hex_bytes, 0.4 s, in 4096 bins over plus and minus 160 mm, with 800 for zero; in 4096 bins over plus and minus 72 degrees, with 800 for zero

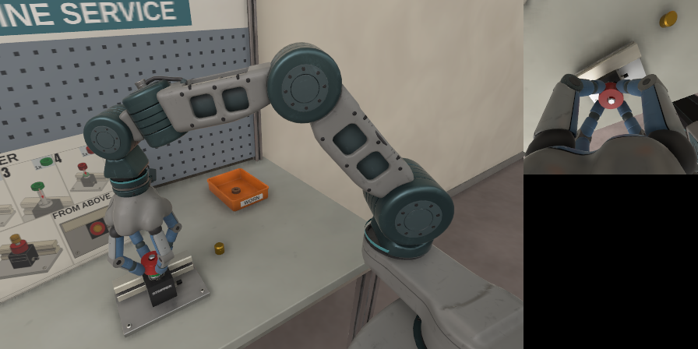R -229 411 442, 0 100 0, 75 0 -66, 34, tips 0 -25 156, 26 0 157, 0 28 157, -27 0 157. Base. Camera 515, -2 47 88, 100 4 0

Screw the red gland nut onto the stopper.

7FB802878800800800E0D8007F18158008008008007FF7F3800800800800800800
